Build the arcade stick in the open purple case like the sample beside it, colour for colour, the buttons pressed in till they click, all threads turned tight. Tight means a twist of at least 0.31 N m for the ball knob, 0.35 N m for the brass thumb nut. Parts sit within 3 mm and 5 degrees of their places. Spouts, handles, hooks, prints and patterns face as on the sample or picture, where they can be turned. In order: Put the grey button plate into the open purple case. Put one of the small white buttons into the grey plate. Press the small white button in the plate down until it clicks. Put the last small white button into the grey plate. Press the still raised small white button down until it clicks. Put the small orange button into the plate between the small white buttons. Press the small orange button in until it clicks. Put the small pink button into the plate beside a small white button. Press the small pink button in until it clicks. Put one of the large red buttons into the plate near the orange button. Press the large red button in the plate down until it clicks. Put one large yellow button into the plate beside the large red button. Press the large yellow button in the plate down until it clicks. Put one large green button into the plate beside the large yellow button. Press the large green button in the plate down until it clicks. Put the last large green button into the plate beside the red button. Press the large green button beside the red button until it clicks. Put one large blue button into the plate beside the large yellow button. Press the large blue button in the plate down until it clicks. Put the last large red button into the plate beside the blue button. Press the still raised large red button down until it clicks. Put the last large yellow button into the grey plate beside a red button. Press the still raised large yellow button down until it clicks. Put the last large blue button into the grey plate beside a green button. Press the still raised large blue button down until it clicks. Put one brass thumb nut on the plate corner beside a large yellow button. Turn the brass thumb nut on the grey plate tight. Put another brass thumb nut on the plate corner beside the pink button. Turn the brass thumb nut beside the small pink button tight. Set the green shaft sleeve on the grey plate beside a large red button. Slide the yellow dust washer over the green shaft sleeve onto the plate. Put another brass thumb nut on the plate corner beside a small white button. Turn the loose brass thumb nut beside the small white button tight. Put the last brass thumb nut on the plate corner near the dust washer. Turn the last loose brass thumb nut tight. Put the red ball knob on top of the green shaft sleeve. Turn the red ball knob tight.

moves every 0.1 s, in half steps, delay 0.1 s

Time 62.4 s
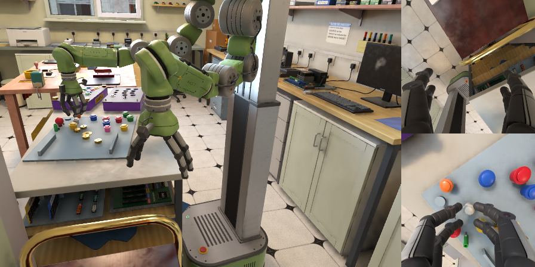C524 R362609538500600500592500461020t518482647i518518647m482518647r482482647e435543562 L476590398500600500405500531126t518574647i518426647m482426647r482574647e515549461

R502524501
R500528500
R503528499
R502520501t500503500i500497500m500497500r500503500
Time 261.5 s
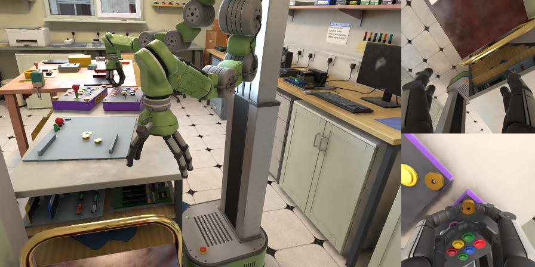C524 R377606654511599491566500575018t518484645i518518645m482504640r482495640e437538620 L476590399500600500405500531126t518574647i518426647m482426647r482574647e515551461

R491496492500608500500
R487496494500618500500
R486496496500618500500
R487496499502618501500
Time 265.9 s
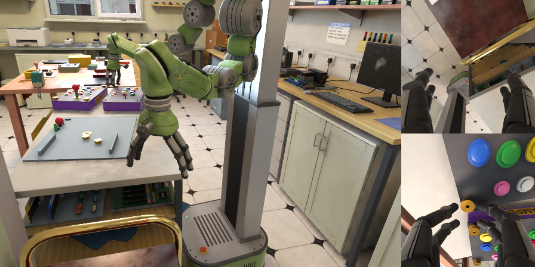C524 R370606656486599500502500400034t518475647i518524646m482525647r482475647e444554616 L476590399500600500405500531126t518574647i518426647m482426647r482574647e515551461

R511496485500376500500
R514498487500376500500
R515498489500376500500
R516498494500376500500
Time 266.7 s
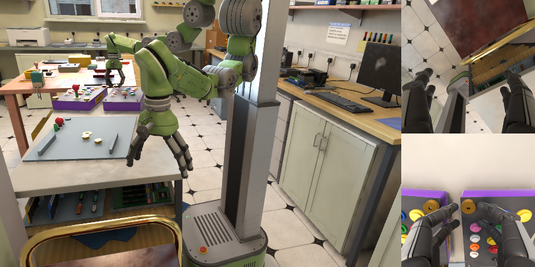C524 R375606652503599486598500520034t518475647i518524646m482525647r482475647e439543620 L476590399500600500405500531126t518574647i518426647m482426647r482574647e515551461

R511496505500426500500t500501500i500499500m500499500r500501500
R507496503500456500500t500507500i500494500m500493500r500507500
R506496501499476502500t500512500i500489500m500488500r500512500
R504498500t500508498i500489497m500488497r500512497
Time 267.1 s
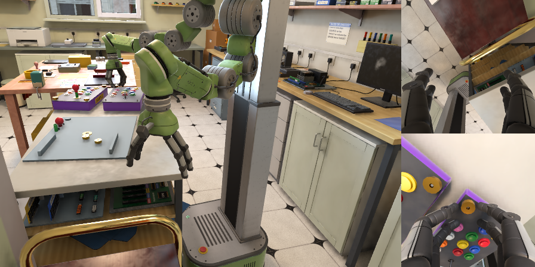C524 R377606653510599490572500570031t518477647i518523646m482524647r482476647e437538620 L476590399500600500405500531126t518574647i518426647m482426647r482574647e515551461

R503498499500498500500t500522490i500468484m500468484r500532484
Rt500535477i500451464m500454465r500545465
Rt500541470i500446453m500455459r500544459
Rm500460464r500539464
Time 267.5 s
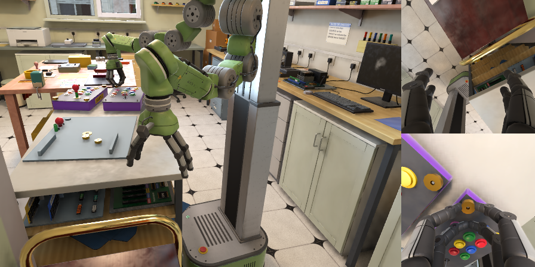C524 R377606654510599490569500573018t518483646i518518646m482505641r482495641e437538620 L476590399500600500405500531126t518574647i518426647m482426647r482574647e515551461

Rt501541471i500445453m500459464r500541465
hold
R504492502i500444452
hold
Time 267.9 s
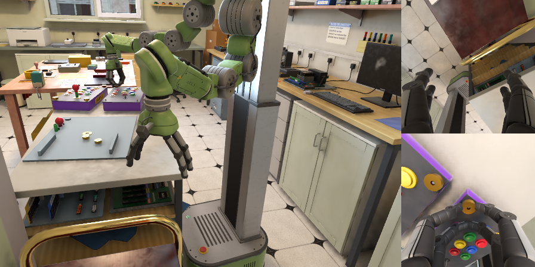C524 R377606653511599490569500572017t519485645i518518645m482504640r482496640e437538620 L476590399500600500405500531126t518574647i518426647m482426647r482574647e515551461

R502494501
hold
hold
R497494497502546501500
R492494494502592501500
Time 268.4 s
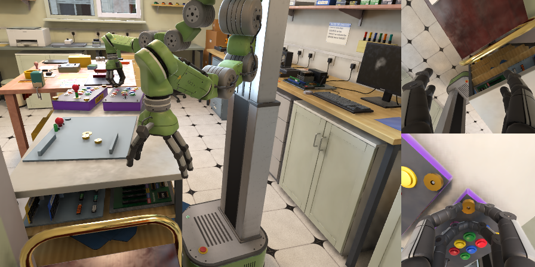C524 R377606653511599490569500573017t519485645i518518645m482505641r482496641e437538620 L476590399500600500405500531126t518574647i518426647m482426647r482574647e515551461

R487494494501616503500
R486494498501618503500
R487494501502618501500
R485494504500620500500
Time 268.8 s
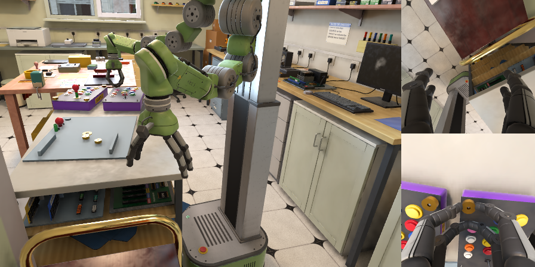C524 R375606652501599486600500510017t519485645i518518645m482505641r482496641e439544620 L476590399500600500405500531126t518574647i518426647m482426647r482574647e515551461

R486494507499618502500
R489492511501618503500t499540472m500459463r500541463
R490494513502618501500
R492494514502618501500
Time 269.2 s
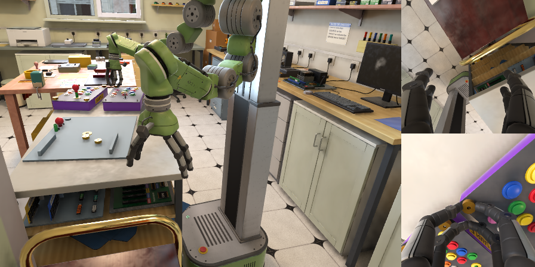C524 R371606654491599489574500433017t519485645i518518645m482505641r482496641e442550619 L476590399500600500405500531126t518574647i518426647m482426647r482574647e515551461

R496494515502618501500
R497494516502616501500
R502494516500616500500
R504494517502618501500
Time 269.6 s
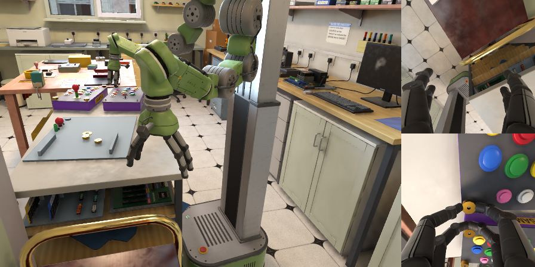C524 R370606657486599500500500400017t518485645i518518645m482505641r482496641e444555617 L476590399500600500405500531126t518574647i518426647m482426647r482574647e515551461

R506494516502618501500
R510492513502618501500
R512494512500618500500
R513494510500618500500
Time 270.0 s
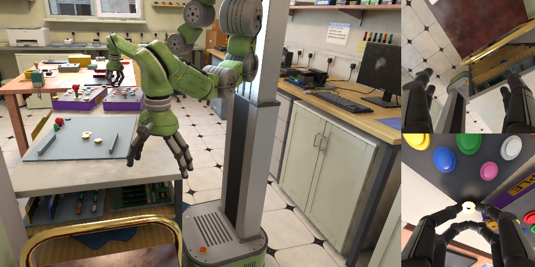C524 R372606660492599511420500440017t518485645i518518645m482505641r482496641e443556615 L476590398500600500405500531126t518574647i518426647m482426647r482574647e515551461

R515494506500618500500
R516494503503618499500
R515494500501620498500
R514494497500614500500t500532481i501453467m500466474r500533474
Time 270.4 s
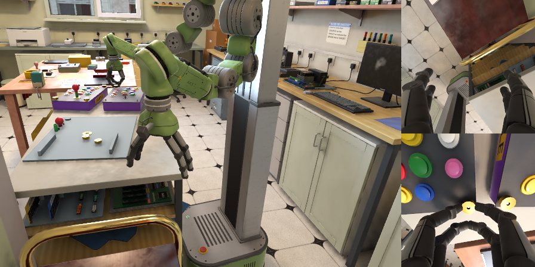C524 R375606660501599513400500508017t518485645i518518645m482505641r482496641e441555615 L476590398500600500405500531126t518574647i518426647m482426647r482574647e515551461

R512494497500592500500t500512495i500481493m500487493r500513493
R510494498500566500500t500500499i500500501m500500501r500500501
R507494499500540500500t500499500i500501500m500501500r500499500
R506496501500524500500i500502500m500501500r500499500
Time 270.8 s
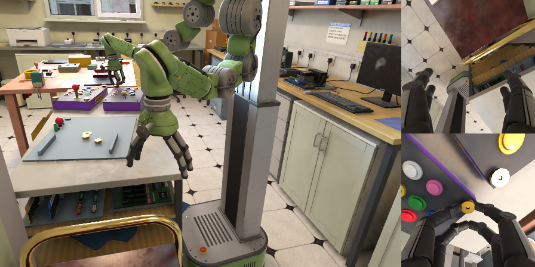C524 R377606659509599510426500567020t518482645i518518646m482506642r482495641e439552616 L476590399500600500405500531126t518574647i518426647m482426647r482574647e515551461

R504496500t500500499i500503499m500501499r500499499
R503496499500504500500t500497500i500506500m500507501r500493501
Rt500494500m500512503r500487503
Rt500493501m500514504r500486504
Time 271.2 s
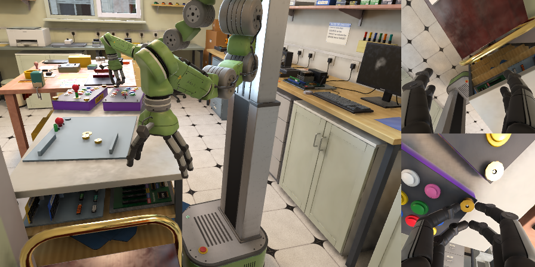C524 R378606660510599509434500575026t518479646i518521646m482508642r482492642e438551616 L476590399500600500405500531126t518574647i518426647m482426647r482574647e515551461

Rt500496501m500511504r500489504
Rt500500501i500501501m500507502r500493502
R503500497t500502500m500504501r500496501
R503502497
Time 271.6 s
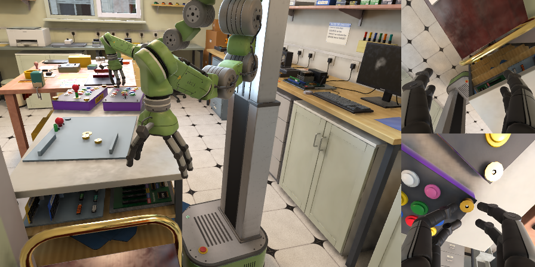C524 R378606660511599509434500575036t518473647i518525646m482522646r482478646e438551616 L476590399500600500405500531126t518574647i518426647m482426647r482574647e515551461

Rr500498500
Rm500501500
hold
hold
R502498501500476500500
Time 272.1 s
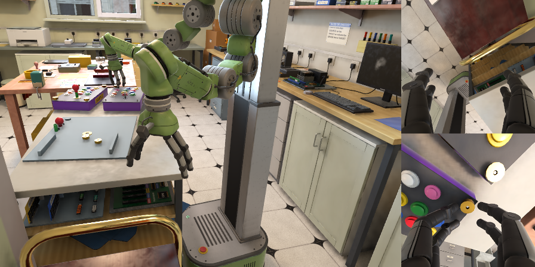C524 R378606659511599509434500575034t518475646i518525647m482524646r482475646e438551616 L476590399500600500405500531126t518574647i518426647m482426647r482574647e515551461

R498498504500450500500
R493498506500420500500
R489496504500398500500
R488498502500386500500
